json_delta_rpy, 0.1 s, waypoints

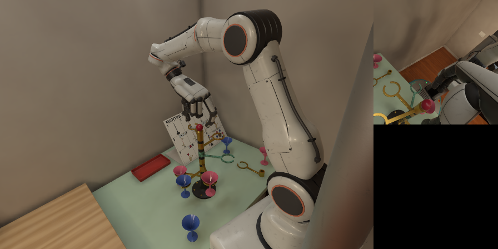R 516 -14 411, -1 0 -100, -90 -43 1, 81, tips 21 15 177, 34 117 178, 9 118 178, -14 57 93, -30 56 84. Base. Camera -106 367 790, 78 -41 -48, -51 -86 -9

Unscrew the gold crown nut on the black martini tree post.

{"arm": {"position": {"x": 8.6, "y": -5.1, "z": -30.0}, "rotation": {"roll": -0.6, "pitch": -0.4, "yaw": -0.1}, "grip": 0.60, "thumb": {"thumb_x": 0.1, "thumb_y": -0.3, "thumb_z": 0.0}, "index": {"index_x": 0.0, "index_y": 0.2, "index_z": 0.0}, "middle": {"middle_x": 0.0, "middle_y": 0.2, "middle_z": 0.0}, "ring": {"ring_x": 0.0, "ring_y": -0.1, "ring_z": 0.0}, "little": {"little_x": 0.6, "little_y": -0.1, "little_z": -1.6}}, "base": {"forward": 0.4, "left": 0.1, "turn_left": 0.0}}
